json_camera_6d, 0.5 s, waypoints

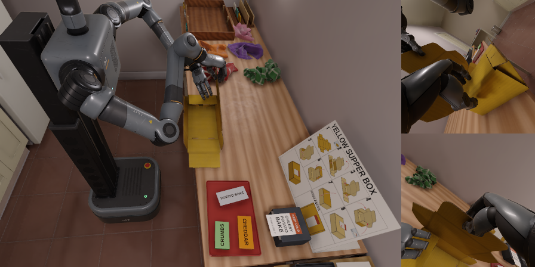R 76 -256 1041, 16 59 79, 98 -18 -7, 0, tips 17 38 123, 24 52 123, 6 51 124, -13 51 120. L 19 -206 1232, 39 80 45, -13 -44 89, 48, tips 17 -15 123, 27 -80 125, 6 -79 125, -15 -79 121. Base. Camera 1743, 6 -62 -78
{"right": {"position": [0.076, -0.256, 1.041], "rotation": [-0.101, -0.785, 0.611, 0.982, -0.177, -0.066], "gripper": 0.000, "thumb": [0.017, 0.038, 0.123], "index": [0.024, 0.052, 0.123], "middle": [0.006, 0.051, 0.124], "ring": [-0.013, 0.051, 0.120]}, "left": {"position": [0.019, -0.206, 1.232], "rotation": [-0.910, 0.408, 0.071, -0.127, -0.438, 0.890], "gripper": 0.048, "thumb": [0.017, -0.015, 0.123], "index": [0.027, -0.080, 0.125], "middle": [0.006, -0.079, 0.125], "ring": [-0.015, -0.079, 0.121]}, "base": [0.000, 0.000, 0.000]}

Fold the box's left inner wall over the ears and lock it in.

{"right": {"position": [0.067, -0.256, 1.042], "rotation": [-0.100, -0.786, 0.610, 0.983, -0.175, -0.064], "gripper": 0.000, "thumb": [0.021, 0.065, 0.110], "index": [0.023, 0.039, 0.117], "middle": [0.006, 0.042, 0.119], "ring": [-0.013, 0.049, 0.119]}, "left": {"position": [0.020, -0.205, 1.233], "rotation": [-0.910, 0.408, 0.072, -0.127, -0.440, 0.889], "gripper": 0.048, "thumb": [0.017, -0.014, 0.123], "index": [0.027, -0.079, 0.124], "middle": [0.006, -0.078, 0.125], "ring": [-0.016, -0.080, 0.121]}, "base": [0.000, 0.000, 0.000]}
